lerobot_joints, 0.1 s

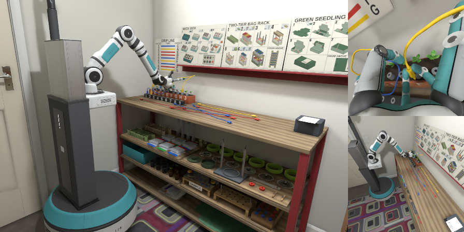R joints 9 36 110 147 46 10, 792 -9 923, 94 24 -23, -19 -21 -96, 22, tips 0 -18 133, 112 -37 129, 11 16 133, -11 15 133, -113 -36 129. Torso joints 563. Base. Camera -622 -1312 1173, 71 65 -27, 68 -74 2
{"j1.pos": 9.3, "j2.pos": 35.9, "j3.pos": 109.8, "j4.pos": 147.1, "j5.pos": 46.3, "j6.pos": 9.9, "grip.pos": 14, "thumb_x.pos": 0.0, "thumb_y.pos": -18.4, "thumb_z.pos": 132.7, "index_x.pos": 112.5, "index_y.pos": -36.8, "index_z.pos": 129.3, "middle_x.pos": 11.5, "middle_y.pos": 15.9, "middle_z.pos": 132.7, "ring_x.pos": -11.4, "ring_y.pos": 15.3, "ring_z.pos": 132.7, "little_x.pos": -112.5, "little_y.pos": -36.3, "little_z.pos": 129.1, "t1.pos": 562.9, "forward.pos": 0.0, "left.pos": 0.0, "turn_left.pos": 0.0}

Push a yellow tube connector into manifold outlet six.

{"j1.pos": 9.0, "j2.pos": 38.1, "j3.pos": 106.2, "j4.pos": 147.7, "j5.pos": 46.4, "j6.pos": 9.3, "grip.pos": 11, "thumb_x.pos": 0.0, "thumb_y.pos": -18.5, "thumb_z.pos": 132.6, "index_x.pos": 112.7, "index_y.pos": -36.9, "index_z.pos": 129.1, "middle_x.pos": -5.3, "middle_y.pos": 13.3, "middle_z.pos": 124.3, "ring_x.pos": 5.6, "ring_y.pos": 17.1, "ring_z.pos": 125.6, "little_x.pos": -112.6, "little_y.pos": -36.3, "little_z.pos": 129.0, "t1.pos": 562.9, "forward.pos": 0.0, "left.pos": -0.1, "turn_left.pos": 0.0}
